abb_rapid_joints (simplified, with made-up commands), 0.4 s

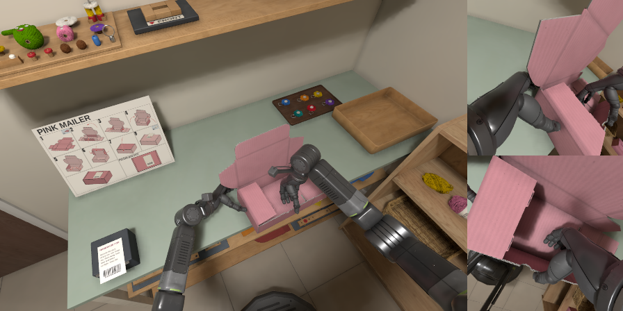R joints 42 15 -33 78 39 -108 31, 451 -133 864, -65 7 -75, 76 4 -65, 72, tips 15 4 124, 21 91 125, 4 90 125, -13 91 121, -27 91 109. L joints 32 20 -33 72 86 -47 14, 531 28 877, -22 -86 -47, -98 20 9, 95, tips 17 8 123, 21 -100 126, 4 -104 125, -13 -105 121, -28 -103 103. Torso joints 354. Base. Camera 169 130 1640, 58 -13 -80, -28 -96 -4
T_ROB_R: MoveAbsJ [41.6,15.2,-32.8,78.3,39.3,-107.9,31.4], v10, fine, tool0;
T_ROB_R: g_MoveTo 71.6;
T_ROB_R: Set_thumb [14.6,4.1,123.7];
T_ROB_R: Set_index [21.2,90.8,125.2];
T_ROB_R: Set_middle [4.1,90.5,125.2];
T_ROB_R: Set_ring [-12.7,91.4,121.1];
T_ROB_R: Set_little [-27.4,90.7,108.7];
T_ROB_L: MoveAbsJ [31.8,20.4,-33.2,72.2,85.6,-46.9,14.3], v10, fine, tool0;
T_ROB_L: g_MoveTo 95.2;
T_ROB_L: Set_thumb [16.5,7.9,123.1];
T_ROB_L: Set_index [20.7,-100.4,125.9];
T_ROB_L: Set_middle [4.0,-104.1,125.1];
T_ROB_L: Set_ring [-12.5,-105.0,121.5];
T_ROB_L: Set_little [-28.1,-103.1,103.0];
Set_torso [353.6];
Set_base [0.0,0.0,0.0];

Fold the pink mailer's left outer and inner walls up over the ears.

T_ROB_R: MoveAbsJ [41.7,15.1,-32.7,78.2,39.3,-107.9,31.7], v10, fine, tool0;
T_ROB_R: g_MoveTo 75.1;
T_ROB_R: Set_thumb [15.5,6.1,124.6];
T_ROB_R: Set_index [21.2,93.2,125.1];
T_ROB_R: Set_middle [4.0,98.5,125.3];
T_ROB_R: Set_ring [-12.8,91.2,121.1];
T_ROB_R: Set_little [-27.8,92.1,108.2];
T_ROB_L: MoveAbsJ [32.2,20.0,-33.0,71.0,86.7,-47.6,12.7], v20, fine, tool0;
T_ROB_L: g_MoveTo 93.7;
T_ROB_L: Set_thumb [18.6,6.1,122.7];
T_ROB_L: Set_index [20.8,-104.3,124.4];
T_ROB_L: Set_middle [4.1,-103.9,125.2];
T_ROB_L: Set_ring [-12.5,-104.8,121.7];
T_ROB_L: Set_little [-28.0,-103.2,102.9];
Set_base [-0.1,0.0,0.0];
